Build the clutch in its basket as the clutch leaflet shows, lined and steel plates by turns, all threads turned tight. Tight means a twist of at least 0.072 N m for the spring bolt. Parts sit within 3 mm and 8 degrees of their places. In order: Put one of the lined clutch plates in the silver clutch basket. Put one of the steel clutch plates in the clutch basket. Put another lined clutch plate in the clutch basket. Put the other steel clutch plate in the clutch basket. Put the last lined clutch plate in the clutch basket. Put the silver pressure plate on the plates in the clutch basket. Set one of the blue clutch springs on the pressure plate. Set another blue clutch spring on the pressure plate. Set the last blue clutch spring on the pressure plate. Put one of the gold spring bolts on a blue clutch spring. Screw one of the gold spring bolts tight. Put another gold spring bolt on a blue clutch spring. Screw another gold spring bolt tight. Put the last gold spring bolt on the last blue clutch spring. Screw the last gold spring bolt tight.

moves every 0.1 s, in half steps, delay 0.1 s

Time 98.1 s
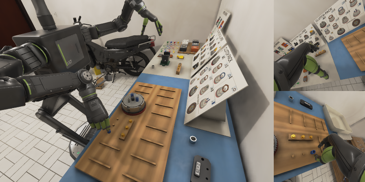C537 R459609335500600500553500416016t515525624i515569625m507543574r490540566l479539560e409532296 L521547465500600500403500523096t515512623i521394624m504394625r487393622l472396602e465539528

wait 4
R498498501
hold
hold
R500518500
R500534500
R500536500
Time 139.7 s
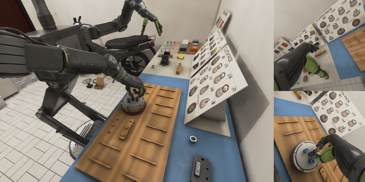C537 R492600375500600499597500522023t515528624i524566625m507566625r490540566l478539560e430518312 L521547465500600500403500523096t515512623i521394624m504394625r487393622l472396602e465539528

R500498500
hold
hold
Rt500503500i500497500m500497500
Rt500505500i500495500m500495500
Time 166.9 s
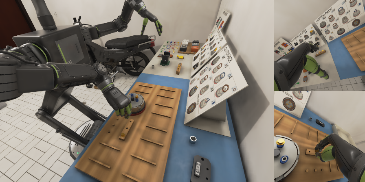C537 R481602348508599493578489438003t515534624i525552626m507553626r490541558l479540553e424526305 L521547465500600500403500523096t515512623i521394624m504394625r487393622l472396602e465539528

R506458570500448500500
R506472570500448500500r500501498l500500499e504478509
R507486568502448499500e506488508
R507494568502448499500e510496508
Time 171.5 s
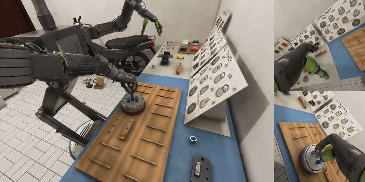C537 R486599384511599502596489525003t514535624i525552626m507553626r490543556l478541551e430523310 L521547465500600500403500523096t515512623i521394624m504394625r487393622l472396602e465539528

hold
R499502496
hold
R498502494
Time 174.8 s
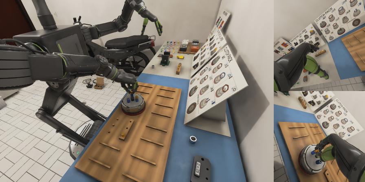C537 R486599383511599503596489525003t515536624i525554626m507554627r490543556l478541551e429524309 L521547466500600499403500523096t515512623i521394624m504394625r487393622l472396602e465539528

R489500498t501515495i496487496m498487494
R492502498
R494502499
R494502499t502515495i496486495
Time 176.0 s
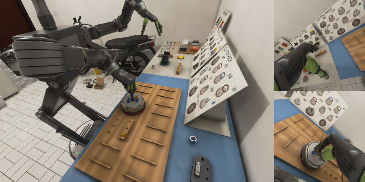C537 R486599383506600498591494460000t514538624i527552626m505552626r490543556l478541551e441524322 L521547465500600500403500523096t515512623i521394624m504394625r487393622l472396602e465539528

R498500501506618506500e550506592
R498500501507618503500e536498579
R500500500507618503500e528496573
R499500498506618501500e520494561
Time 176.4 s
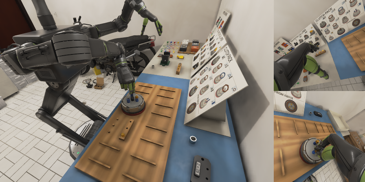C537 R486599384501600498528498404000t514537624i527551626m505552626r490543556l478541551e452526340 L521547465500600500403500524096t515512623i521394624m504394625r487393622l472396602e465539528

R499500498503618498500e515504548
R499500498502620499500
R501500497502620499500
R499500496502618499500
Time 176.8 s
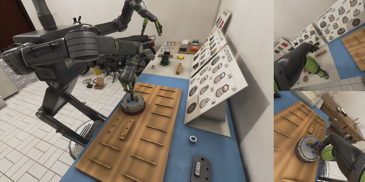C537 R486599384499600500444499417000t514537624i527551626m505551626r490543556l478541551e456527350 L521547466500600500403500523096t515512623i521394624m504394625r487393622l472396602e465539528

R498500494501618497500e499526481
R498502494501618497500
R497502492501618497500
R497502492502618499500
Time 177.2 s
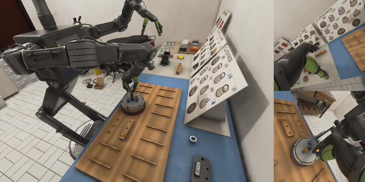C537 R486599385500600500401500489000t514536624i526550626m505551626r490543556l478541551e455533347 L521547466500600499403500523096t515512623i521394624m504394625r487393622l472396602e465539528

R497502492502618499500
R496502491500618500500
R496502491500620500500
R493502490500620500500
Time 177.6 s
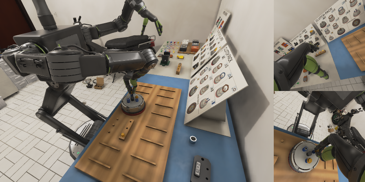C537 R487599384500600500428500569000t513536624i526550626m505551626r490543556l478541551e449535330 L521547465500600499403500523096t515512623i521394624m504394625r487393622l472396602e465539528

R493502490500618500500
R492502491500614500500
R491502494502606499500e447446461
R491500494503572501500e466452482
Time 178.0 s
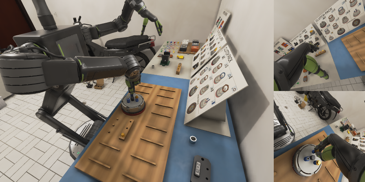C537 R487599384501600499505501600000t513537624i527551626m505552626r490543556l478541551e435530313 L521547465500600499403500523096t515512623i521394624m504394625r487393622l472396602e465539528

Re488478496
R492502496501506502500t503516494m500488494
hold
hold
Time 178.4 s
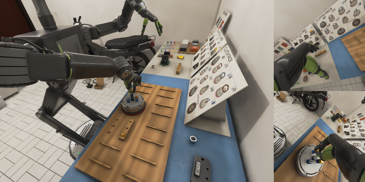C537 R486599384501600501527499596000t513538624i526551626m505552626r490543556l478541551e431523311 L521547465500600499403500523096t515512623i521394624m504394625r487393622l472396602e465539528

hold
R493500497t503511496i496493497m501492495r500500501l500500501
Rt503501499i498502499m501502498r500499504l500499503
Rt502492501i499512501m501512500r500498508l501499505
Rt502490501i498510498m502513499r500499505l501498507
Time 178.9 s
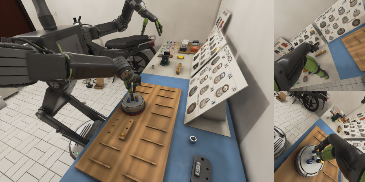C537 R486600384501600501527499596000t513538623i526553626m505553626r490542557l478541552e431523311 L521547465500600500403500524096t515512623i521394624m504394625r487393622l472396602e465539528

Rt501491501i498513498m502511499
Ri498509499r500500502
Rt500499500i499504500m500501500
Ri500499501m500499501r500500502
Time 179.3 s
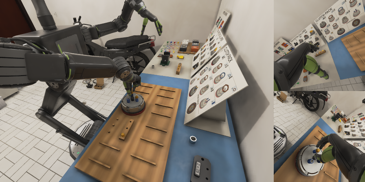C537 R486600383500600500527500596024t515528624i524567624m507567625r490541563l478539559e431523311 L521547465500600500403500523096t515512623i521394624m504394625r487393622l472396602e465539528

Rr500500502
R497498499500496500500m500499500
R497498499497464499500
R499498498497424499500
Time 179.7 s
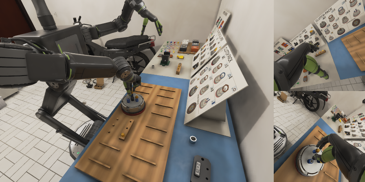C537 R486600383500600500526500597023t515528624i524566625m506566625r490541565l478539559e431524311 L521547465500600500403500523096t515512623i521394624m504394625r487393622l472396602e465539528

R499500498498398501500
R500500500499386503500
R499498503498382501500
R498498504498382501500
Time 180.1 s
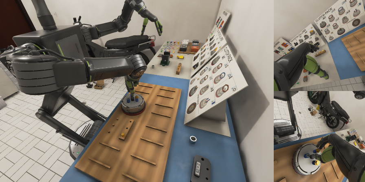C537 R486600383500600500459500591023t515528624i524566625m506566625r490541566l478539559e441533319 L521547465500600500403500523096t515512623i521394624m504394625r487393622l472396602e465539528

R497498502498382501500
R497498499497384499500
R497498499497384499500e535490585
R497498499496382501500
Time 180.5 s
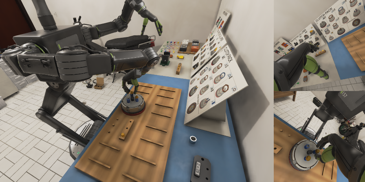C537 R486600384500600501404500527023t515528624i524566625m506566625r490541566l478539559e452536337 L521547465500600500403500523096t515512623i521394624m504394625r487393622l472396602e465539528

R497496499494382499500e517474561
R497496499496382498500e507458546
R497498499497382499500
R497498499497382499500
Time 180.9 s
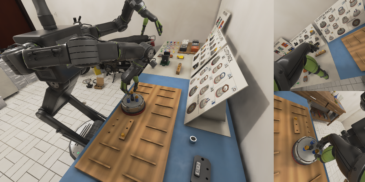C537 R486600384500600500417501444023t515528624i524566625m506566625r490541566l478539559e456530350 L521547465500600500403500524096t515512623i521394624m504394625r487393622l472396602e465539528

R497496499497382499500
R497498499498384501500e486460483
R497498499498384501500
R496498498500384500500e477474451
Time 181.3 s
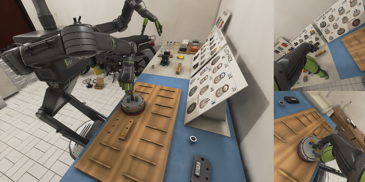C537 R486600384500600500491500400023t515528624i524566625m506566625r490541566l478539559e454523349 L521547465500600500403500524096t515512623i521394624m504394625r487393622l472396602e465539528

R496498498500384500500
R496498498500384500500
R496496498499384498500
R496498498499384498500
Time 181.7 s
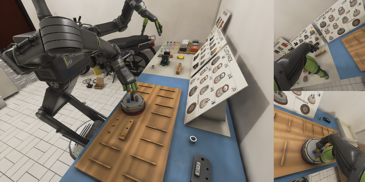C537 R486600384500600500570500429023t515528624i524566625m506566625r490541566l478539559e448517336 L521547465500600500403500524096t515512623i521394624m504394625r487393622l472396602e465539528

R498498497500384500500
R499498496500384500500e433500418
R499496496499414498500
R501496497501462497500
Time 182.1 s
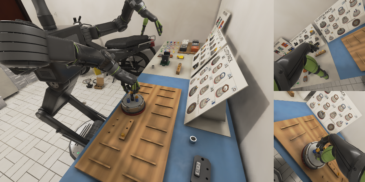C537 R485600384499600499600501508023t515528624i524566625m506566625r490541566l478539559e435516318 L521547465500600500403500524096t515512623i521394624m504394625r487393622l472396602e465539528

R502498499502492499500
hold
R499498498t500501500i500499500m500499500
Rt500505500i500495500m500495500
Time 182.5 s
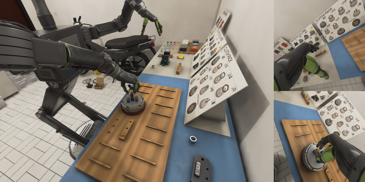C537 R485600384500600499597500525023t515528624i524566625m506566625r490541566l478539559e432516315 L521547465500600500403500523096t515512623i521394624m504394625r487393622l472396602e465539528

Ri500495500
Rt500504500i500494500m500495500
Rt500504500i500494500m500495500
Rt500504500i500494500m499500500
